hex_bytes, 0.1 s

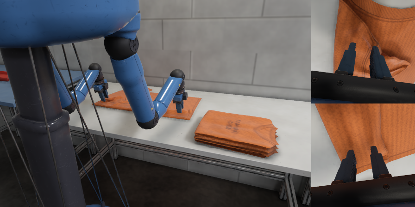R 126 551 1192, 10 96 25, 36 -27 89, 30. L -361 549 1394, 10 96 25, 36 -27 89, 30. Base. Camera 599, -1 40 92, 100 3 0

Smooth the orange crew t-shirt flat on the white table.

8047E881C800800800AD380E7C682680D7F77FDAEF800800800
